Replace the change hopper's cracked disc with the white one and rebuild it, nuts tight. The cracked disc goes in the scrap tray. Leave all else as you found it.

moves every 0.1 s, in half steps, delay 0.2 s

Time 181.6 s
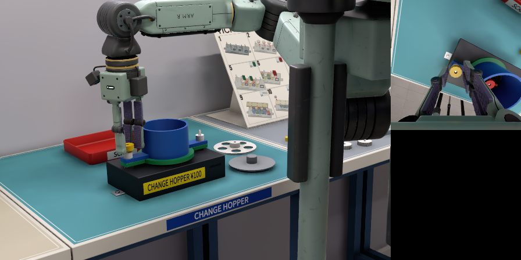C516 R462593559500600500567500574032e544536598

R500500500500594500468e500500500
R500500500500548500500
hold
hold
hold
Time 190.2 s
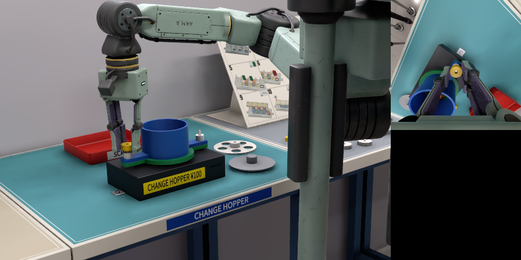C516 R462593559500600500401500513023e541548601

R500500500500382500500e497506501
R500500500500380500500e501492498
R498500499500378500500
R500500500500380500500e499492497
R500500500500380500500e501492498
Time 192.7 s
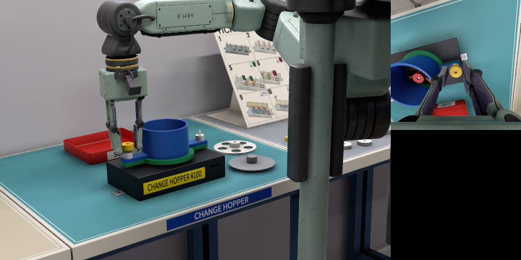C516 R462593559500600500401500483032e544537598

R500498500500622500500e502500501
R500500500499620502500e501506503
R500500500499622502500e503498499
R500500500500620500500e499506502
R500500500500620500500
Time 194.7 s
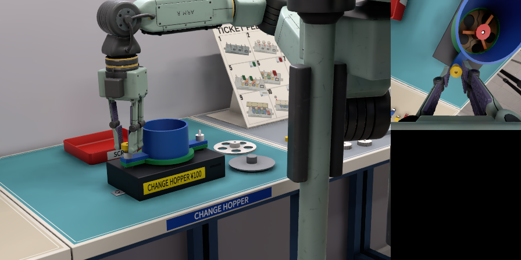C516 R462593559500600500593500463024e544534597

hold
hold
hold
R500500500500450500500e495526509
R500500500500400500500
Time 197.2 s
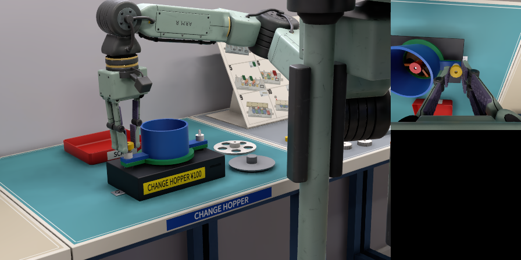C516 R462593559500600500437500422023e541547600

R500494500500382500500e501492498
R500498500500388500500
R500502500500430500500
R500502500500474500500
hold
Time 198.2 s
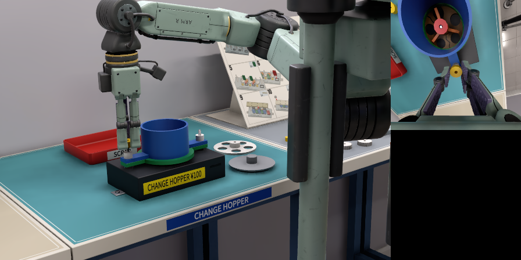C516 R462589559500600500529500404023e540547600

R481480494500580500500
R468494491500596500500
R456512488500602500500
R447526488500606500500e463472476
R442540485501608503500
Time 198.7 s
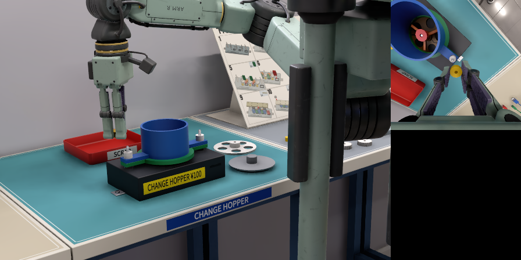C516 R456586557501600500456500410023e535539596

R444548484501606503500
R451556488501606503500e457528491
R459562490499606502500e464534495
R472566493499606502500e473522494
R482560495502602501500
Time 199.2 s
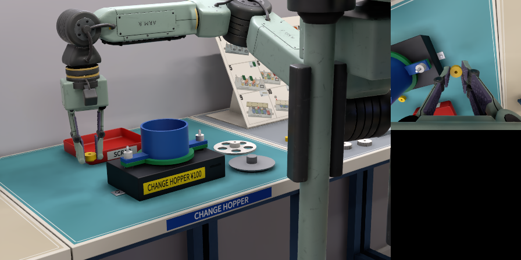C516 R442600553500600500401500489023e524540591

R491548495501588503500
R497540498499568502500
R499532502499538502500
R500524500500514500500
R500512500
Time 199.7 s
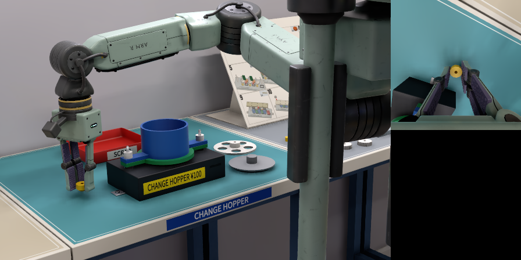C516 R439613553500600500417500556023e521542591

R500504500
hold
hold
R500500500500500500513
hold
hold
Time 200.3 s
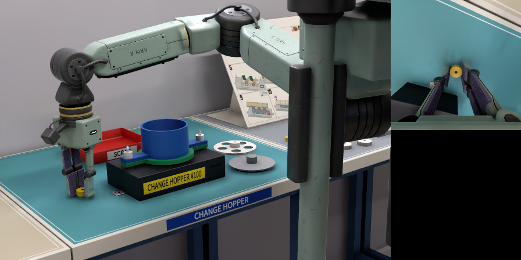C516 R439614553500600500418500557024e520543591

hold
hold
hold
R500492500
R500478500
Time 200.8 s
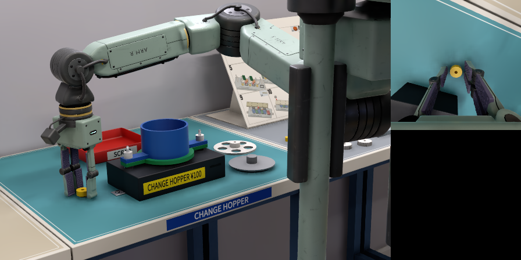C516 R439614553500600500418500557037e520543591

R503454502500512500540
R506428501500536500540e513476498
R517408507500562500540e524484507
R537398516500582500540e537482512
R560402528500592500540e557474517
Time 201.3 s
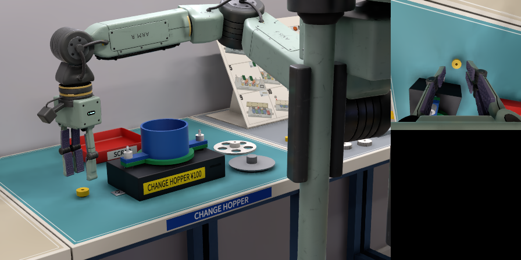C516 R441599553500600500435500576053e524538591

R582416538498598499540e579474522
R599438545498598499540e600472523
R607462550499598497537e610490526
R609482551499598497500e614496519
R604500548498598499500e617492509
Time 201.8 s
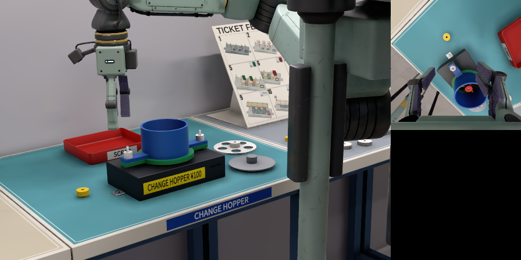C516 R463579564499600500519500598097e547532597

R580518537501590498500e586510510
R546532520501576498500e545520510
R518534508499550497500e519510504
R505518503499520497500
hold
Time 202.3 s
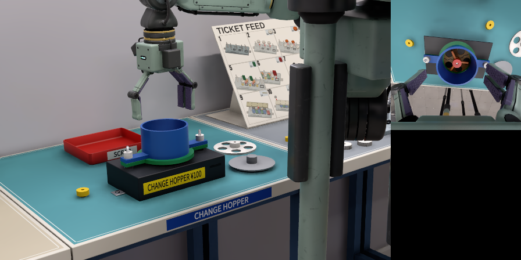C516 R480584572500600500580500560116e566534599

R498500499500500500500
hold
R500500500
R500504500
R500512500
R500522500
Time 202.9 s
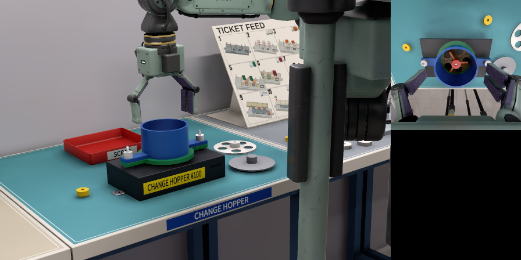C516 R481584572500600500581500558116e566534599

R500532500
R500534500
R500528500
R500518500
R500508500
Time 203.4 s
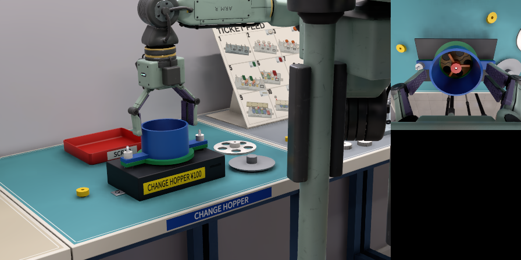C516 R480592572500600500581500558116e566537600

hold
hold
R500500500500500500477
hold
hold
hold
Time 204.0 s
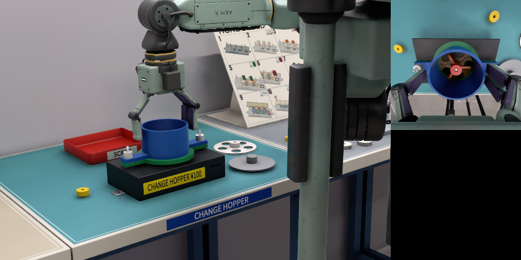C516 R480593572500600500581500558112e566537600

hold
hold
hold
R500500500500500500493
R500496500500500500504
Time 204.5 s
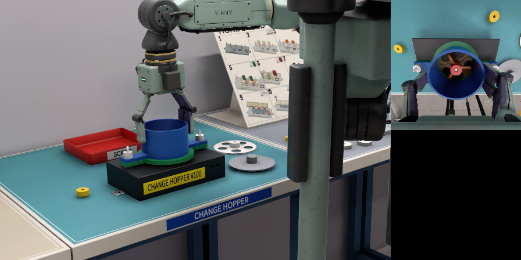C516 R480593572500600500581500558099e566537600

R500486500
R500474500
R500464500
R500460500
R500460500
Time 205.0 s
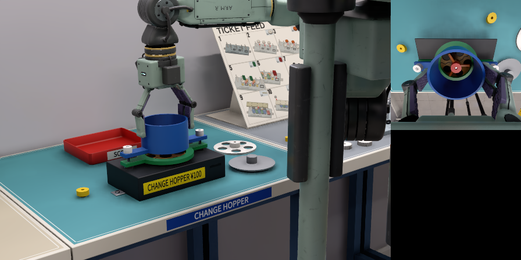C516 R480588572500600500581500558098e566535599

R495466501
R482474503
R466484506
R451488509
R438492511
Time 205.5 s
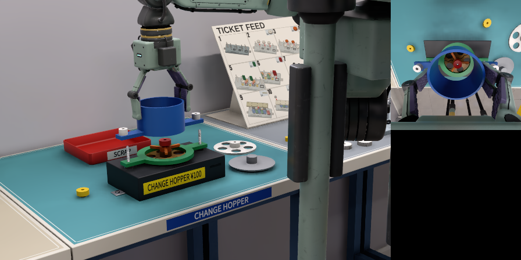C516 R477580572500600500581500558098e562531598

R433496512
R430500513
R429502515e437512494
R427508515
R430518513
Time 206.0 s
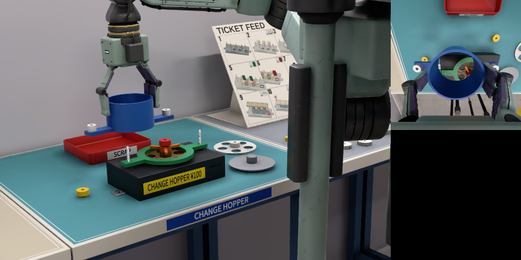C516 R459579576501600500581500558098e545532596

R433526512
R437534513
R446546510
R454556508
R464562507
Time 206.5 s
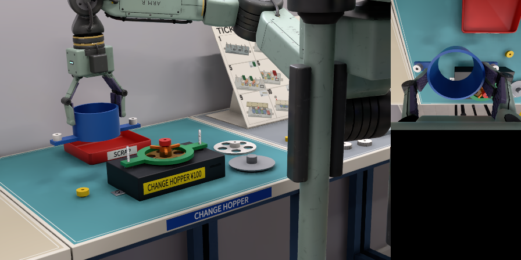C516 R441587579501600500581499558098e529537593

R476566505
R486562504
R493552500
R498544499
R500532500
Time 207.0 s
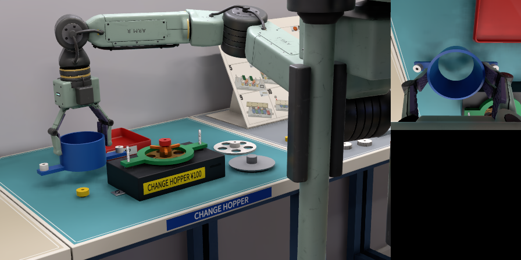C516 R435604580500600500581500558098e524545594

R500520500
hold
R500500500
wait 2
R500500500500500500517
hold
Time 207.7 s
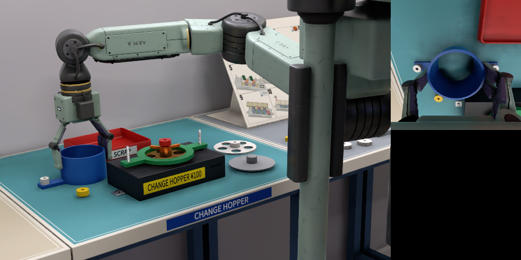C516 R435609580500600500581500558098e524548594

hold
hold
hold
hold
R500488500
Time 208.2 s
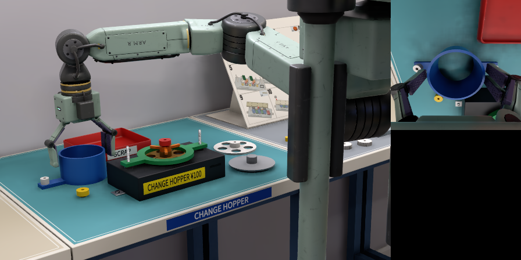C516 R435609580500600500581500558116e524548594

R500466500
R513448498500510500500
R534438494500526500500
R564440488500544500500
R596448481500560500500e589458519
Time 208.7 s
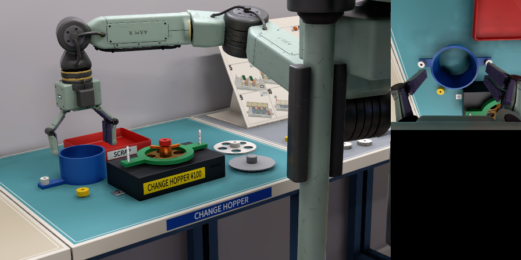C516 R438599580500600500586500551116e527542594

R616458479498568499460e605468521
R622464476498570499460e606492524
R619470478498570499460e604494516
R613478480498570499460e598490506
R591494483498564496460e575506506
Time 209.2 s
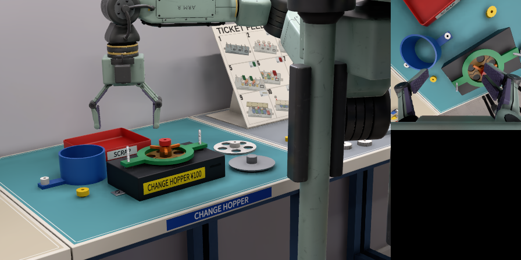C516 R467587574499600501600501492102e554535599

R554516490498554496460e542518508
R523524497499536497460e518514505
R507514500498516499461
hold
hold
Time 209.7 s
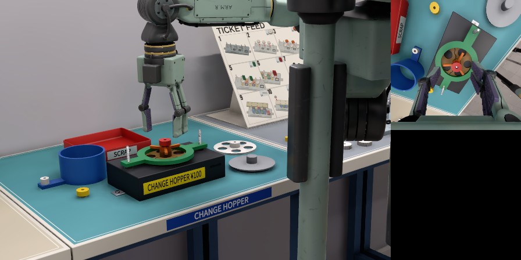C516 R480589572500600500588500453057e566537600

hold
hold
R501510498500522500500
R500522500500546500500
R500528500500556500500
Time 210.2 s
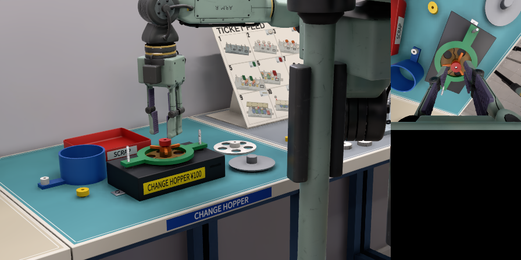C516 R481590572500600500585500447036e566537600

R500526500500554500463
R500516500500532500500
R500504500500510500500
hold
hold
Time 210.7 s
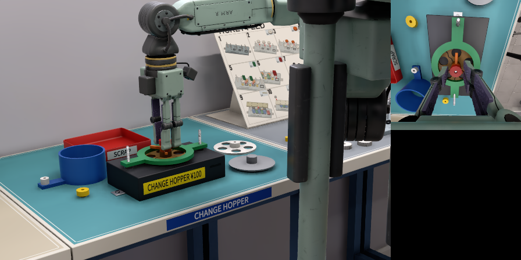C516 R480595572500600500561500421026e567534599

hold
hold
hold
R501500498500492500500
R501498498500450500500
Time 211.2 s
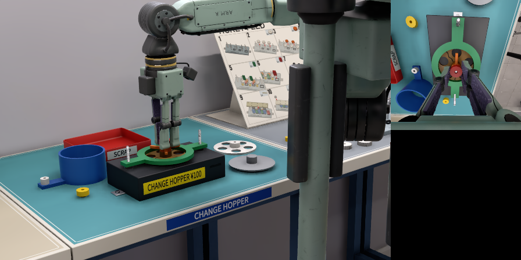C516 R480595572500600500561500421023e567534599

R501498498500406500500e493542517
R501498498500384500500
R500498500500380500500
R500498500500382500500
R500498500500382500500e489546512
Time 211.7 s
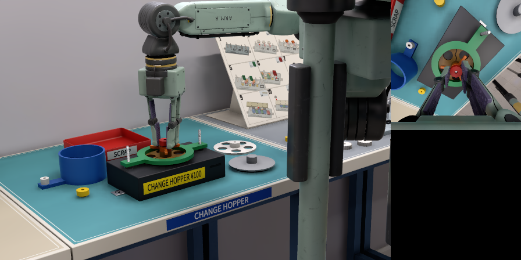C516 R480595572500600500599500490023e565543602

R500498500501380498500e492526507
R500498500501382498500e497502501
R500498500500380500500e497504501
R500498500500382500500e498496499
R498498499500380500500
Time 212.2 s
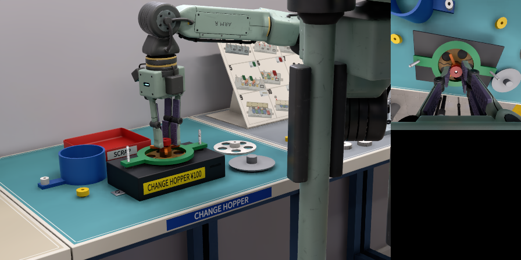C516 R481595572500600500554500584023e564549604

R498498499500382500500e499490497
R498498499500380500500
R498498499500382500500e498496499
R498498499500380500500e501492498
R498498499500382500500e498498499
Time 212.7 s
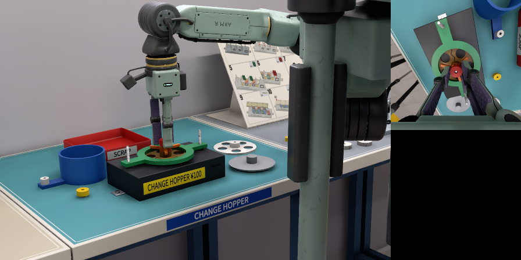C516 R481595572500600500447500585023e564549604

R498498499500380500500e498496499
R497498498500380500500
R498498496500378500500e501492498
R498498496500382500500
R499498497498380499500e497504501
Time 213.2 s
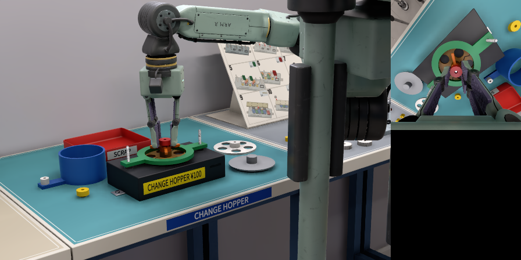C516 R481595572500600500400500491023e564548604

R499498497498382499500e498496499
R499498497500382500500e496502500
R499498497500380500500e497496498
R499498497500380500500e494500499
R499498497501388498500
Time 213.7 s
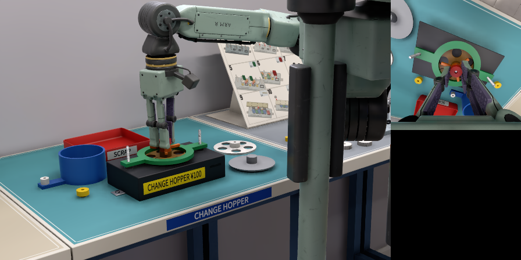C516 R480595572500600500465500407023e564549604

R499498497501430498500
R501498498500476500500
R501498498500496500500
hold
R501498498500500500510
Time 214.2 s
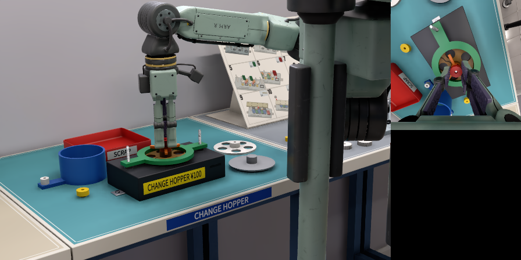C516 R480595572500600500518500402023e563552604

R501498498500500500509
hold
hold
R500500500500510500500
R500502500500550500500
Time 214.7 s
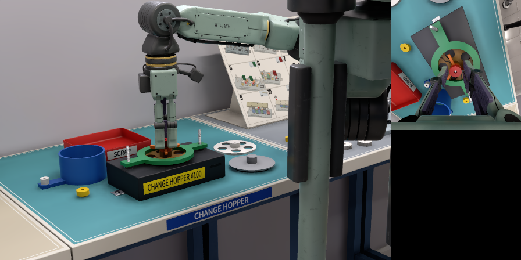C516 R481595572500600500518500402032e563552604

R500500500500594500500
R500500500500614500500
R500500500500622500500
R500500500500618500500
R499500502500618500500e511452485
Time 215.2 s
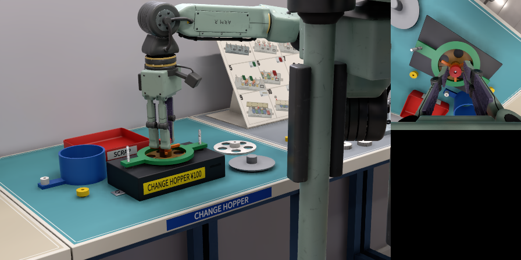C516 R480595571500600500440500420032e565544603

R499500502499622502500e509466489
R502498501499622502500e507488495
R501500498500618500500e501508503
R500500500500618500500e500502500
R500500500500620500500e499504502
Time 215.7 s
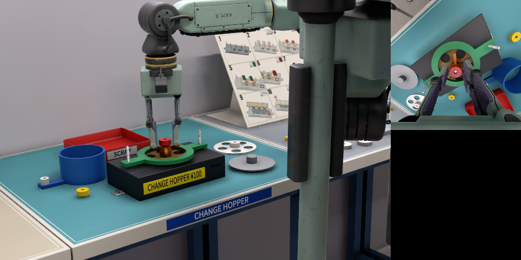C516 R481595572500600500402500518032e566538601

R500500500500618500500e501496498
R498500499500618500500e499502502
R500500500502620501500e501496498
R500500500502618501500e500502500
R500500500500620500500e501496498
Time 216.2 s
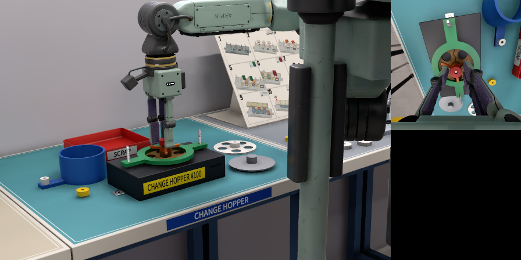C516 R480595572500600500474500597032e566537600

R500500500500620500500e499502502
R500500500500620500500e501494498
R500500500499618502500e500502500
R500498500500618500500e500500500
R500500500500620500500e498508503
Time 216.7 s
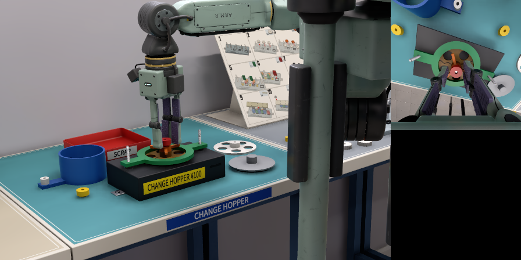C516 R480595572500600500576500565032e566537600

R500500500500610500468e503498499
R500500500500568500500
R500500500500524500500
R500500500500504500500
hold
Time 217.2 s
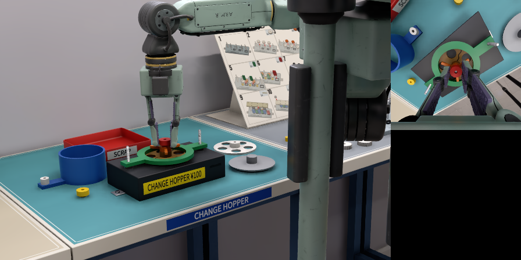C516 R481595572500600500600500495024e566536600

hold
hold
hold
R500500500500492500500
R500500500500450500500
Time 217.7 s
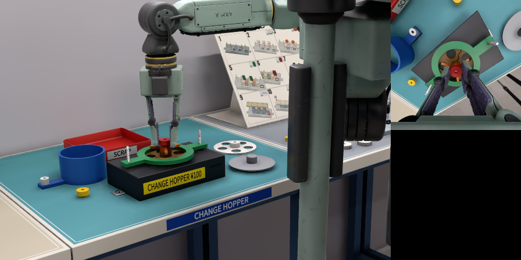C516 R481595572500600500600500495023e566536600

R500500500500406500500
R500500500500384500500e489546515
R500500500500378500500
R499500502500380500500
R499500502500380500500e493520505
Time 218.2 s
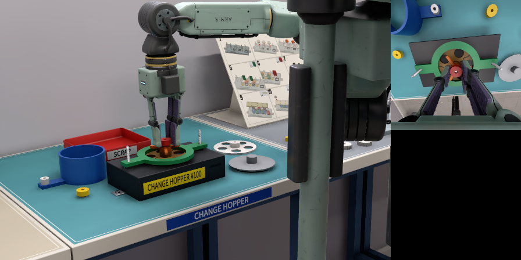C516 R481595572500600500573500568023e565545603

R499500502500382500500e497504501
R497500501500380500500e497504501
R497500501500382500500e500498500
R497500501500384500500
R498500499500378500500e501492498
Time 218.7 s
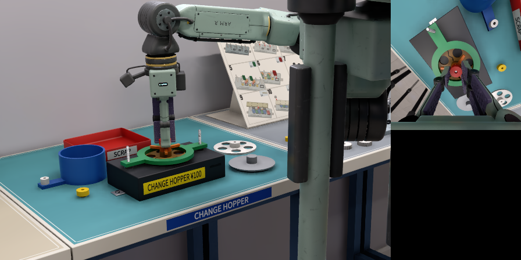C516 R481595572500600500470500595023e564548604

R498500499500380500500
R498500499500378500500e501494498
R498500499500382500500e498498499
R498500499500380500500e498498499
R498500499498380499500e498496499
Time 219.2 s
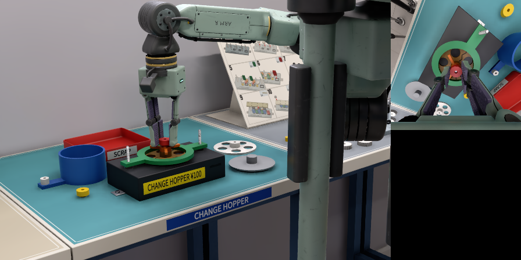C516 R481595572500600500401500514023e564548604

R498500499498380499500e497502501
R498500499500380500500e498496499
R498500499500380500500
R499500497500380500500e498498499
R499500497500380500500e497496498
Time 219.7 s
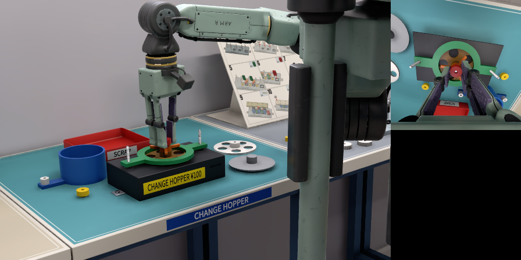C516 R481595572500600500444500417023e564549604

R499500497500390500500
R500500500500428500500
hold
R500500500500496500500
hold
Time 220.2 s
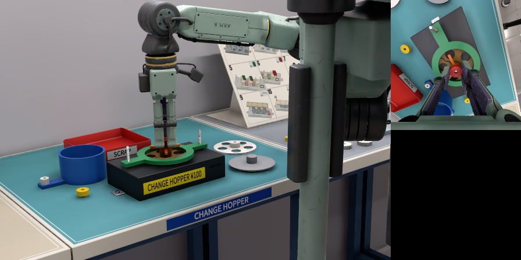C516 R480595572500600500517500401023e563551604

R500500500500500500510
R500500500500500500508
hold
hold
R500500500500508500500
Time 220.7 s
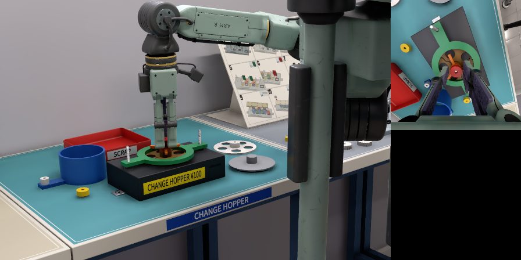C516 R480595572500600500518500402032e563551604

R500500500500550500500
R500500500500594500500
R501500498500614500500e511452488
R501500498500620500500
R500498500500620500500
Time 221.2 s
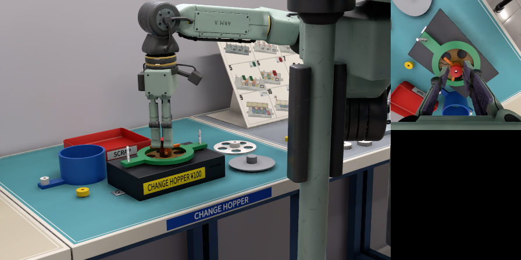C516 R480595572500600500460500408031e565545603

R500500500500620500500
R499500502500618500500e503486495
R500500500500620500500e499494497
R500500500500618500500e499504502
R500500500502620501500e503496499
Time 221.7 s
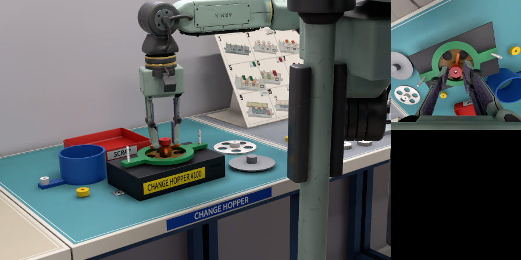C516 R480595572500600500400500497031e566537600

R498500499501620503500e502504501
R500500500500620500500e502502501
R500500500500620500500e499504502
R500500500500618500500e500500500
R500500500500620500500e499504502
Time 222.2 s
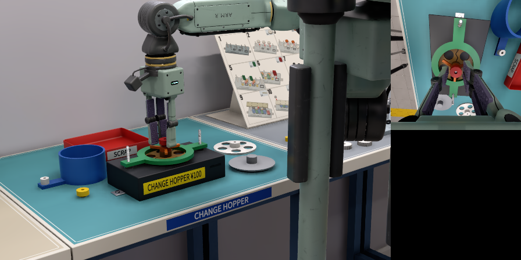C516 R480595572500600500453500588031e566537600

R500500500500620500500e503496499
R500500500502620501500e502500501
R500500500502620501500e503498499
R500500500500618500500e500500500
R500500500500620500500e499506502
